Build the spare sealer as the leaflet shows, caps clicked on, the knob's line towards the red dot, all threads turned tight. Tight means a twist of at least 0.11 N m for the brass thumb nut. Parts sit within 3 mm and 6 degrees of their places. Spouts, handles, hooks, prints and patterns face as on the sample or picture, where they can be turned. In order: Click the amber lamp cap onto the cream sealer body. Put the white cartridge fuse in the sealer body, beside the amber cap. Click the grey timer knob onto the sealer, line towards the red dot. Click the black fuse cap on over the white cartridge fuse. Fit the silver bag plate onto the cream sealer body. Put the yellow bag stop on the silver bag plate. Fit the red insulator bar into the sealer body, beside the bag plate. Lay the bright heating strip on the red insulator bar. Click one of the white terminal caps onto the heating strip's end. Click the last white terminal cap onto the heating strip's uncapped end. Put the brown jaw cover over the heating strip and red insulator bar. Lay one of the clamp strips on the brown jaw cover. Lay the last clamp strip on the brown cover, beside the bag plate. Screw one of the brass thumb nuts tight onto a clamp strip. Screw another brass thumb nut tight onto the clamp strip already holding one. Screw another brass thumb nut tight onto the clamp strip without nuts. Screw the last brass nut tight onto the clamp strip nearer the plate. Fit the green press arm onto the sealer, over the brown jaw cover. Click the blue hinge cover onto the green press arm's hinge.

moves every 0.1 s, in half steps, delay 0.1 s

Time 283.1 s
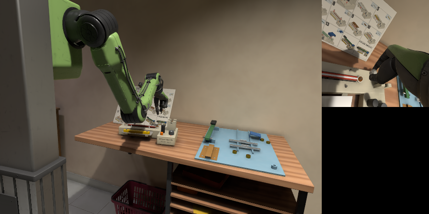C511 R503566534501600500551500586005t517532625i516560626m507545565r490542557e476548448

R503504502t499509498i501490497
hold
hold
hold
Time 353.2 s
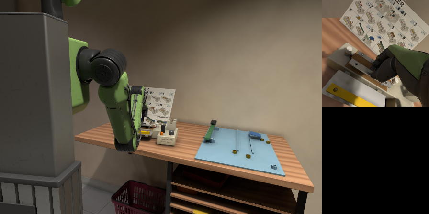C511 R477582533503600505518495598000t515539624i524554625m507554625r490543556e470579449

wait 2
R498502499
R498506499
R500510500
R500512500
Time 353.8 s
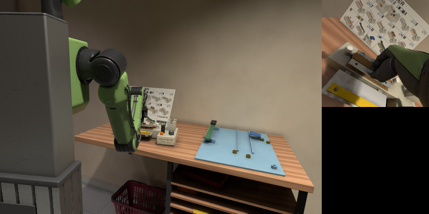C511 R476583533502600505518495598000t515539624i524554625m507554625r490543556e469580448

R500510500
R500506500t501509497m499494497
hold
hold
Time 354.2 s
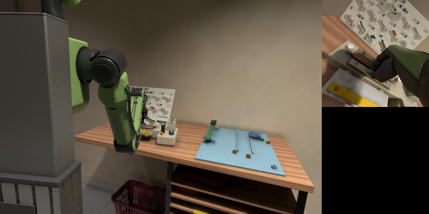C511 R477585533502600505518495598000t515539624i524554625m507554625r490543556e469580447

hold
R499496497t501505498i499498499m499497498
R499494494t499500500i500499500m501500500
Rt500499500i500502500m500502500
Rt500497500i500503500m500503500
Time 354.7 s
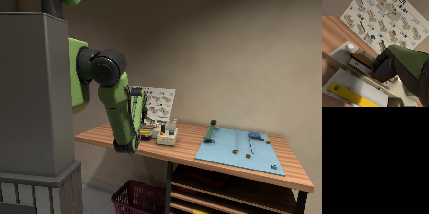C511 R476584532502600505518495598001t515538624i524555625m506554625r490543556e469580447

Ri500503500m500503500
Rt500498500i500503500m500503500
R500498500m500502500r500498505
R500486500t500499500r500499505
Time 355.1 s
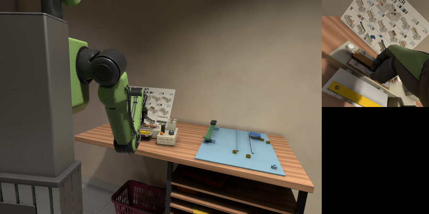C511 R476584532502600505518495598007t515536624i524558625m507558625r490543556e469580447

R498474499r500499505
R498466499r500499505
R500470500r500499505
R500480500
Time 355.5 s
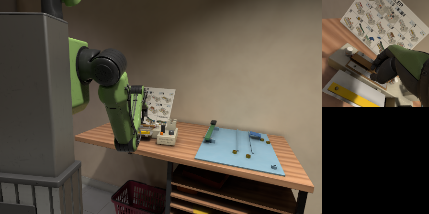C511 R476580532502600505518495598009t515535624i524559625m507559625r490541562e470579450

R500492500
hold
hold
hold
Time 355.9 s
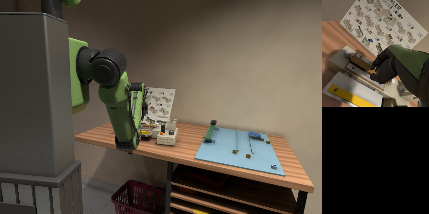C511 R476577532503600505518495598009t515535624i524559625m507559625r490541566e470578451

hold
Rt500498501i500503501
Rt499488503i499514503m499494494
Rt500472503i499530503m498483476
Rt500461500i496538499m499484459
Rt501465496i493531495m500494461
Ri493517495m501500477
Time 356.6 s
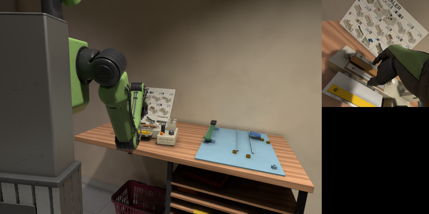C511 R476577532503600505518495598041t515509627i523589629m505542600r490541566e470578451

Ri495508497
Rm501500496
hold
Rm500501498
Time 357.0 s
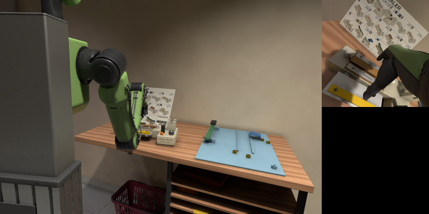C511 R476577532503600505518495598070t515488623i515604624m506543576r490541566e470578451

hold
R509498504500504500500t500513501i500493501
R528494511497510501500t500517501i500488501
R553488521496520499500t500515501i500488501
R577480529493528500500t499513500i500492499
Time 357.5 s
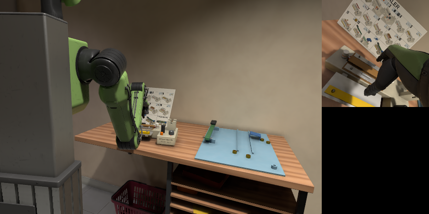C511 R479577533503600504521496598057t515499624i515597626m506543574r490541566e472577452

R593476533494534501500t500514500i500491499
R600474537497536501500t500513500i500489500
R602476538499536502500t500511500i500488500
R603476539499536502500t500508500i500488500
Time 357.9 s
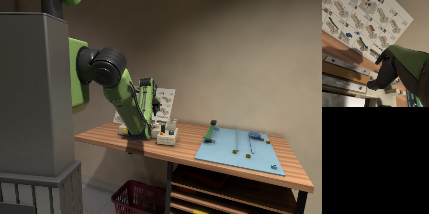C511 R496572539502600499542500591034t515515624i515584625m506543574r490541566e484570460

R605480538501536503500t500498500i500499500
R607482534501534503500t500503499i500495499m500500499r500500499
R609488524501532503500t500502500i500495500m501500500r500500501
R609494512502532501500t500503500i500495500r500499500
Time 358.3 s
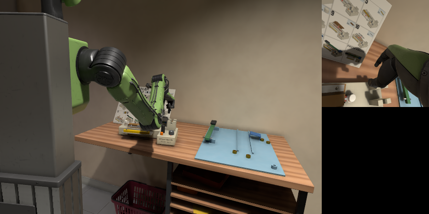C511 R517568547499600498564502577025t515520624i515576625m506543574r490541565e495559467

R611500499500530500500t500500501i500499500m500500501r500500501
R610506486498528499500t500502500i500498500
R606514474498526496500t500506499i500494499m499500498r500500499
R604520465499524494500t500502500i500499500m500501500r500499500
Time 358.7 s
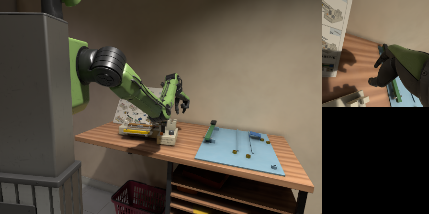C511 R540568548498600498579503561020t515522625i515571625m506543574r490540566e504550469

R602524462499522494500t500499500m500500501r500499500
R600524461499522494500m500500501r500500501
R596524463501520496500
R591522464501518496500
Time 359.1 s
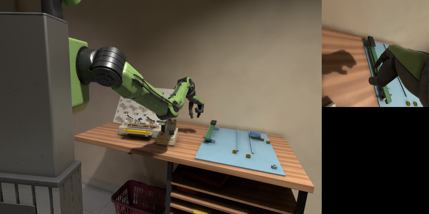C511 R561572541500600497588501547018t515524624i515570625m506543574r490540566e512546465

R579520468501516498500
R564516472501514498500
R542510480501510498500
R519504489
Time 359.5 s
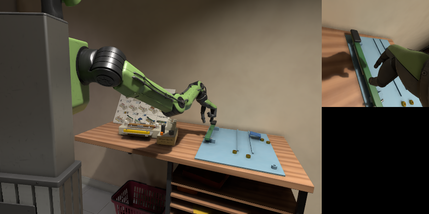C511 R578577534501600497593500537018t515523624i515570625m506543574r490540566e518541463

hold
hold
hold
hold
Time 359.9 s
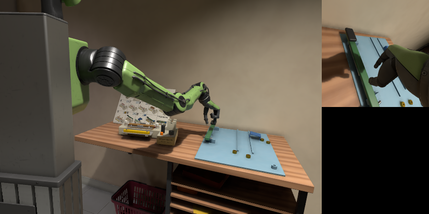C511 R580577533502600498594499535018t515523624i515570625m506543574r490540566e518541462

B502500498
B508500493
B518500485
B529499476
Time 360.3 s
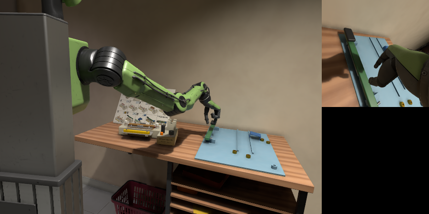C511 R582577532502600498594499534018t515523624i515570625m506543574r490540566e519541463

R502504504 B539499468
B548498462
R502502501 B556498456
B562497450
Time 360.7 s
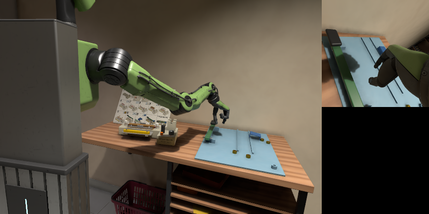C511 R597577532502600497597499524018t515523624i515570625m506543574r490540566e526541468

R502502501 B566497446
B569496443
B571496442
B571496442
